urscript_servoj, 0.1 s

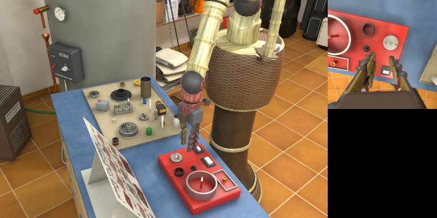R joints -54 42 28 74 1 36 23, 416 536 135, 0 1 -100, 51 -86 -1, 34. Torso joints 448. Base. Camera 685 1513 997, -14 -81 -57, -99 15 2
servoj([-0.9424, 0.7262, 0.4878, 1.2947, 0.0127, 0.6205, 0.4001])
rq_move(189)
set_torso([0.448])
set_base([0.000, 0.000, 0.0000])

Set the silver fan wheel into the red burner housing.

servoj([-0.8579, 0.7050, 0.5032, 1.3218, 0.0030, 0.6038, 0.3236])
set_base([0.000, 0.000, -0.0001])
